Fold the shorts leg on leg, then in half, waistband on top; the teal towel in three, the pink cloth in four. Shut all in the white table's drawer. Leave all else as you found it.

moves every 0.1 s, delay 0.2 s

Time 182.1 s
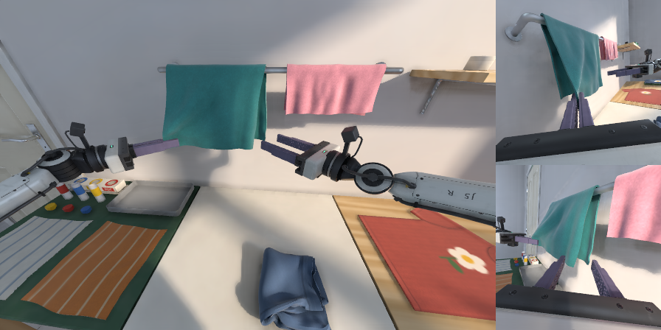C531 R519550369431500572572500569065e620538269 L447552373584500555555500416004e374562264 E506532

R490507503
R481514506500500500503
R478516508
R479513509500500500505 L500500500
R481510508
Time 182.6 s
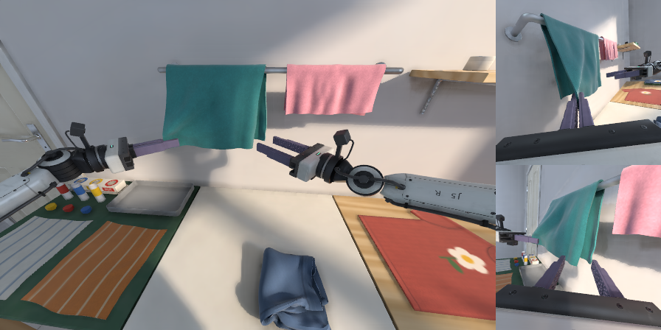C531 R515553370431500572572500569065e617538272 L447552373584500555555500416004e374562264 E506532

R483507508e483497514
R484504510e483495513
R485500511e485498511
R487500512e486501510
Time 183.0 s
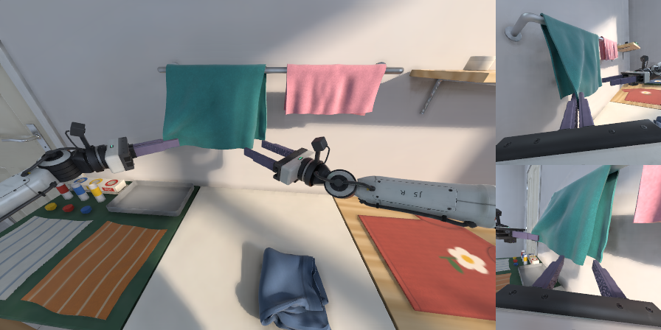C531 R506558374431500572572500569070e609539279 L447552373584500555555500416004e374562264 E506532

R488500512
R490501510
R494500509500500500488
R499500507
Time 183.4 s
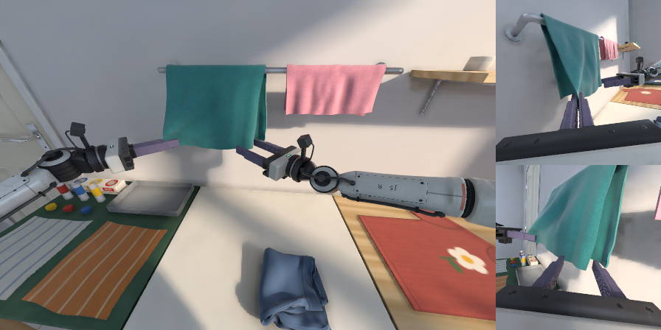C531 R501558378431500572572500569070e603540283 L447552373584500555555500416004e374562264 E506532

R501500505500500500477
R503499505
R503500505500500500465
R504501504
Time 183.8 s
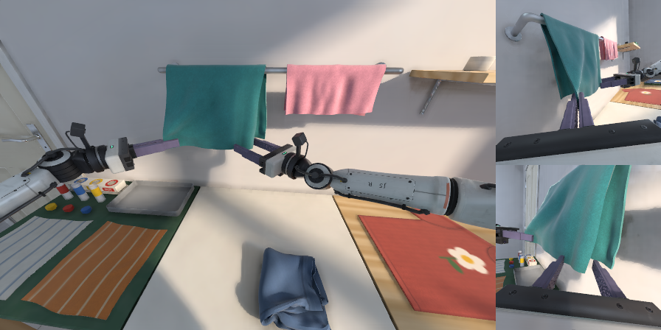C531 R499558382430500572572500570070e601542285 L447552373584500555555500416004e374562264 E506532

R505500504500500500490
R504500503
R504500502500500500490
R504500502500500500490
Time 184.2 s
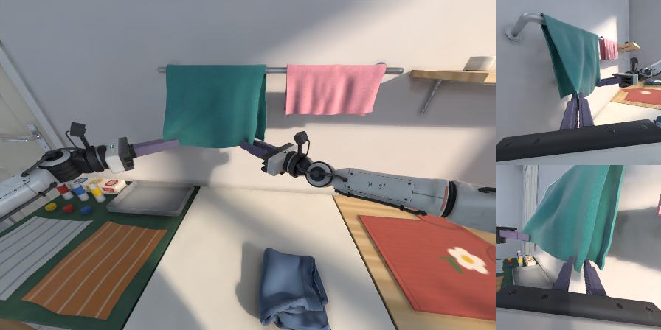C531 R501558384430500572572500570025e601544285 L447552373584500555555500416004e374562264 E506532

R503499502500500500493
R502500502500500500493
R502500501500500500493
R501500500500500500494
